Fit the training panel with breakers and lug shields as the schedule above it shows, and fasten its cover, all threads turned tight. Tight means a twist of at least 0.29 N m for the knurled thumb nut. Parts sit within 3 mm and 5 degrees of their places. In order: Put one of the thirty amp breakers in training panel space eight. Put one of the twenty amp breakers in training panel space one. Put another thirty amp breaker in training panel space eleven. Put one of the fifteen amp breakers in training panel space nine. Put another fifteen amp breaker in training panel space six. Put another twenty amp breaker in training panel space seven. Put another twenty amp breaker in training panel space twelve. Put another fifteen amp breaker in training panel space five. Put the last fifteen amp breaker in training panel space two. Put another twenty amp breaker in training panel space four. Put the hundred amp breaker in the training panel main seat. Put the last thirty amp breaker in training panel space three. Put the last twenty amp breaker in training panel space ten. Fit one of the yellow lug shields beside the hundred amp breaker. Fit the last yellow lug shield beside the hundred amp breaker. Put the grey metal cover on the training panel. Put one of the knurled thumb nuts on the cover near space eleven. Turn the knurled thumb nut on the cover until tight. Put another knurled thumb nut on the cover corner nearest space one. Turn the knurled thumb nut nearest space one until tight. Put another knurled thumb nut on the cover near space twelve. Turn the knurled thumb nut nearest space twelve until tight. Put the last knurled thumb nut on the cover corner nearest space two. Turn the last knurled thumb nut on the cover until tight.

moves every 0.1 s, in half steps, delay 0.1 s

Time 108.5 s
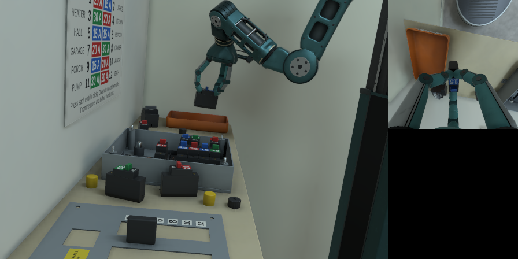C513 R522535556490599506467503405027t500491652i508504652m459524653e576510517

R468506432495464488500
R469510430495466488500
R470508429496466491500
R469504428495464492500
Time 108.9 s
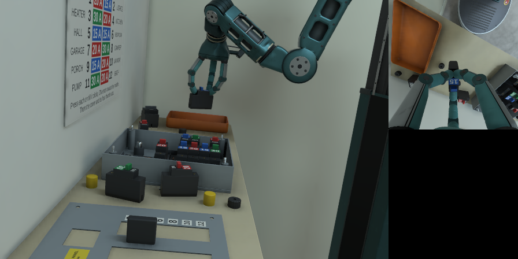C513 R516536542498600502494502400027t500491652i508504652m459524653e573509513

R467502427498462496500
R468502425498462499500
R469502423499462502500
R469500423499464502500
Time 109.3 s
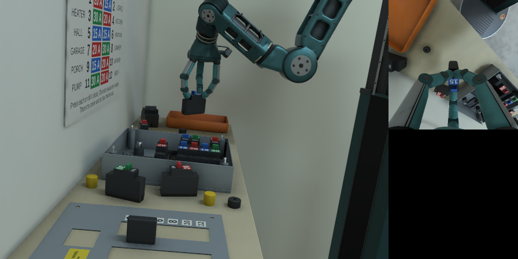C513 R509536525501600501523501403027t500491652i508504652m459524653e571508508

R468500425497464501500
R468500425497462501500
R470500426500462500500
R470500426500462500500
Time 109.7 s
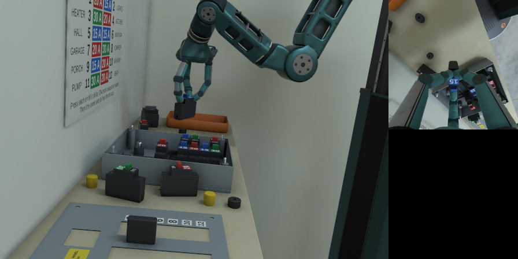C513 R502537509500600500549500413027t500491652i508504652m459524653e568507503

R468500425499462502500
R469500423497464501500
R470500426497464501500
R469500430499464502500
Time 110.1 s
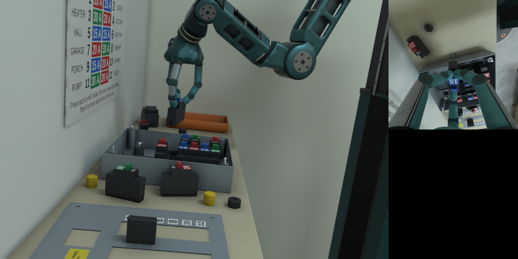C513 R495537492501600500571500430027t500491652i508504652m459524653e564505498

R475500444499472502500
R486500461500482500500
R492500482500490500500
R497498493
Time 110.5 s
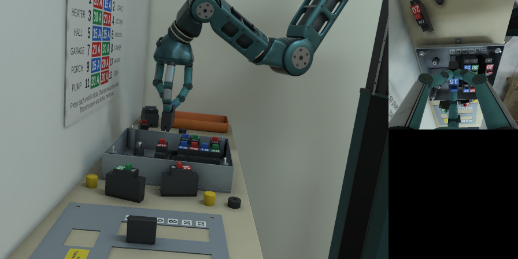C513 R490537481500600501583500444027t500491652i508504652m459524653e562503494

R498498499497498501500
R500498500
hold
hold
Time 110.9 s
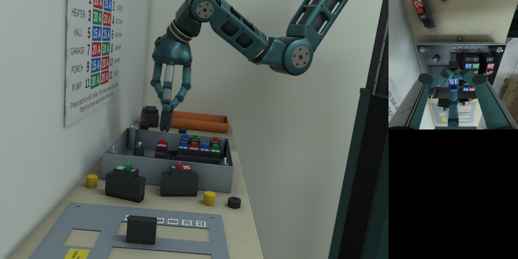C513 R490537481500600500584500446027t500491652i508504652m459524653e562503495

R500518500499500497500
R498538499497500493500
R497552501
R500554500
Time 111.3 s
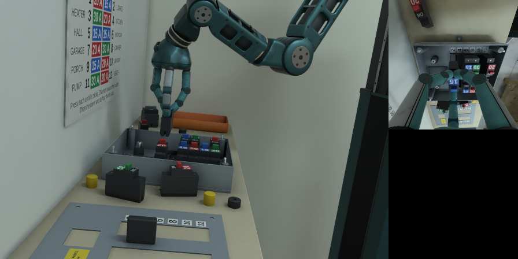C513 R490542481503600499584497446027t500491652i508504652m459524653e562503495

R502550501
R501542498
R500532500
R500526500
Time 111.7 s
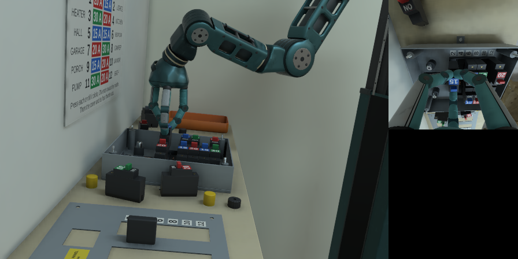C513 R490553481503600499584497446027t500491652i508504652m459524653e564504496

R500522500
R500522500
R503526499t500501501i499500500
R503532499
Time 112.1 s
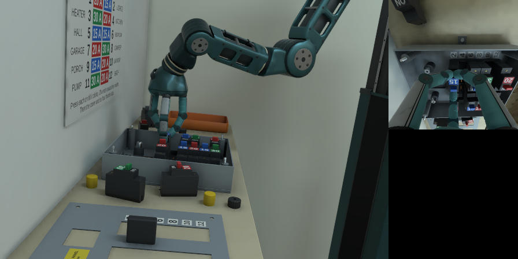C513 R490556481502600498584497446027t500491652i508504652m459524653e564504496

R503534499t500501502i499499501
R503532499i498499502
R503520499
R503508499t500500501i497498501
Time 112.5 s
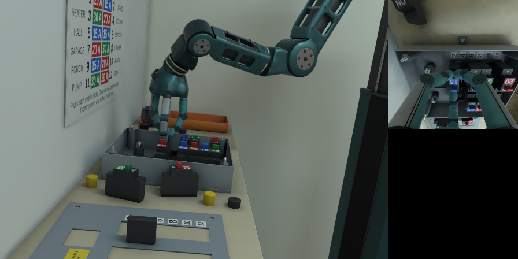C513 R490556481501600499584499446027t500492653i508504653m458524653e564504496

R501502498
R501498498
Rt500500498
R500498500t500501496
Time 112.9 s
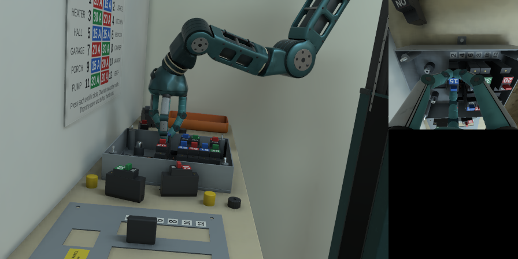C513 R490555481503600499584497446027t500491654i507504654m459524653e564505496

Rt500501494i497498500
Rt500503494
Rt500505496
Rt500506500
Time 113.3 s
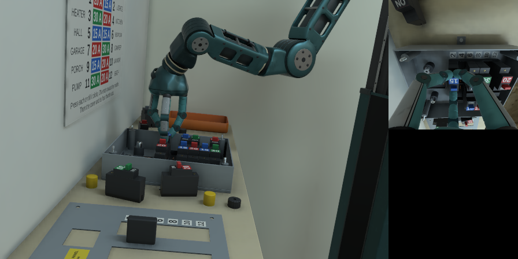C513 R490555481503600500584497446027t500491649i507504655m459524653e564504496

Rt500507502i505503499m483510499
Rt500511500i509505500m479512498
Rt500511500i509505500m479512498
Rt500504502i500500498m491505499
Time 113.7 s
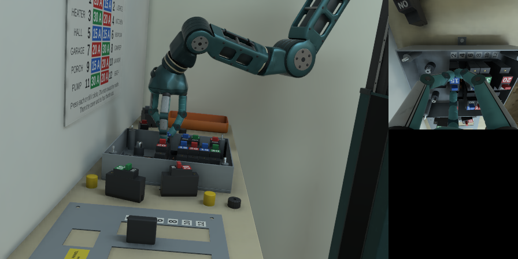C513 R489555482502600499584497446039t500497652i513507655m444532653e564504496

Rt500498502i494497497m503498500
Rt500491501i493496498m508496501
Rt500492497i495497499m507496501
Rt500492497
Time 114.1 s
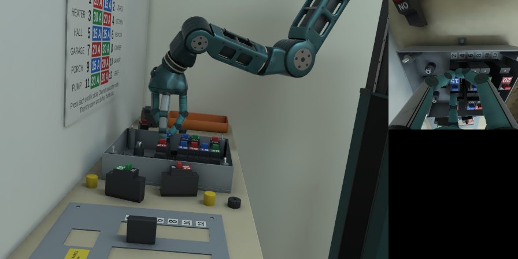C513 R490555481503600499584497446039t500493654i510506653m444532653e564504496

Rt500492495
Rt500495497i497498499
Rt500501500i495497498
Rt500505503i494497497
